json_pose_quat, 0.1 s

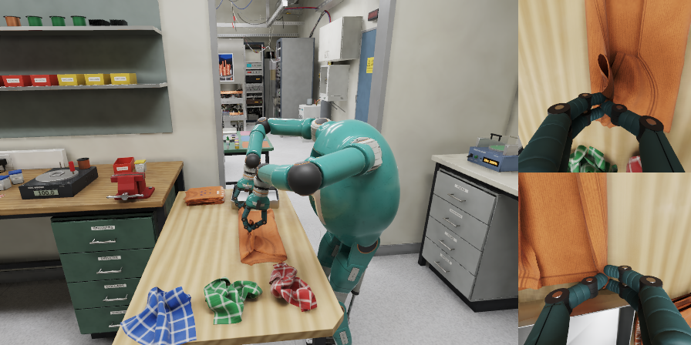R 444 -157 49, 26 0 -97, 97 -1 26, 0, tips 0 -5 141, 12 7 144, -12 8 144. L 415 151 92, 23 -2 -97, -97 9 -23, 0, tips 0 4 141, 12 -6 144, -12 -7 144. Base. Camera 481 1177 668, -9 -94 -32, -99 10 -2
{"right": {"position": [0.444, -0.157, 0.049], "rotation": [0.093, 0.704, 0.698, 0.093], "gripper": 0.000, "thumb": [0.000, -0.005, 0.141], "index": [0.012, 0.007, 0.144], "middle": [-0.012, 0.008, 0.144]}, "left": {"position": [0.415, 0.151, 0.092], "rotation": [0.081, -0.670, 0.733, -0.085], "gripper": 0.000, "thumb": [0.000, 0.004, 0.141], "index": [0.012, -0.006, 0.144], "middle": [-0.012, -0.007, 0.144]}, "base": [0.000, 0.000, 0.000]}

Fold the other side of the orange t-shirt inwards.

{"right": {"position": [0.439, -0.157, 0.046], "rotation": [0.104, 0.702, 0.698, 0.101], "thumb": [0.000, 0.015, 0.129], "index": [0.012, -0.010, 0.135], "middle": [-0.012, -0.011, 0.135]}, "left": {"position": [0.399, 0.151, 0.083], "rotation": [0.091, -0.657, 0.743, -0.090], "thumb": [0.000, -0.016, 0.129], "index": [0.012, 0.012, 0.135], "middle": [-0.012, 0.012, 0.135]}}
